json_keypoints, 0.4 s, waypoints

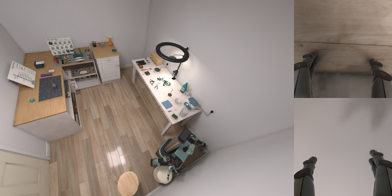R 102 -430 742, 79 -46 -39, 52 85 5, 126, tips 0 -75 146, 12 74 147, -12 74 147. L 374 590 18, 2 10 -100, -95 32 1, 126, tips 0 75 146, 12 -74 147, -12 -74 147. Base. Camera -302 -831 2374, -33 51 -80, 71 69 14
{"right": {"points": [6.8, -374.2, 789.4, 64.0, -492.0, 738.4, 140.3, -367.6, 746.1], "thumb": [0.0, -74.9, 145.6], "index": [11.5, 73.6, 146.7], "middle": [-11.5, 73.6, 146.7]}, "left": {"points": [371.2, 578.8, 137.5, 304.9, 614.0, 18.7, 443.1, 566.7, 17.4], "thumb": [0.0, 75.0, 145.7], "index": [11.5, -73.7, 146.6], "middle": [-11.5, -74.0, 146.8]}, "base": [0.0, 0.0, 0.000]}

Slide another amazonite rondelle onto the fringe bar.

{"right": {"points": [6.9, -374.1, 789.5, 64.0, -491.9, 738.4, 140.4, -367.6, 746.2]}, "left": {"points": [371.1, 579.0, 140.0, 304.2, 614.2, 21.6, 442.4, 566.9, 19.5], "index": [11.5, -73.7, 146.3], "middle": [-11.5, -72.0, 146.8]}, "base": [0.1, -0.1, 0.000]}
